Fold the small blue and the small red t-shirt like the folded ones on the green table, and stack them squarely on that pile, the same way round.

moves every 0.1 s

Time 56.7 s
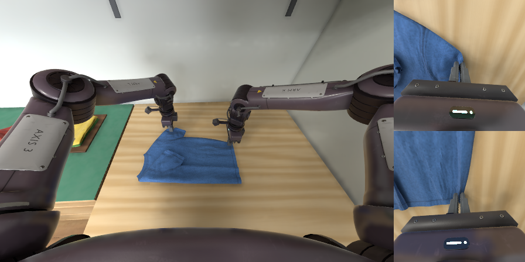C550 R542641346500600501500499600005e589535300 L464641369501600501500499600004e431542307 E500550

hold
hold
R501500498501500500500 L499497496501500501500
R500499497502500500500 L499491494502500501500
R500497497504500500500 L500485493503500500500
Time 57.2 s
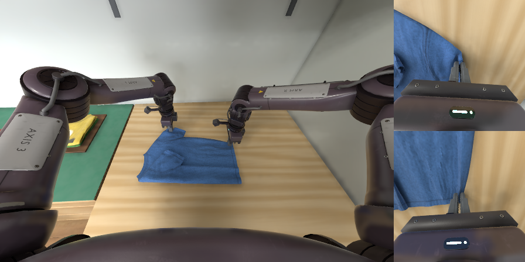C550 R542641346500600503500497600004e590535299 L464639367500600503501497600003e429540306 E500550

R500495497505500500500 L500482493504500499500
R500493496505500500500 L499481491504500500500
R500493496505500500500 L500481489504500500500
R500493496505500500500 L500480487505500500500
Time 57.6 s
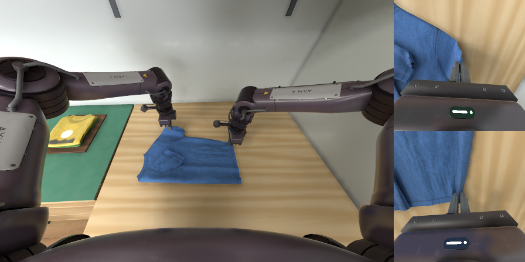C550 R542638345500599510501490599004e594534297 L464631364500600509500491600003e421535303 E500550

R499493495505500500500 L500480485505500500500
R500493494506500500500 L499479482505500500500
R500493494506500500500 L499480480506500500500
R500492493507500499500 L500481477506500500500
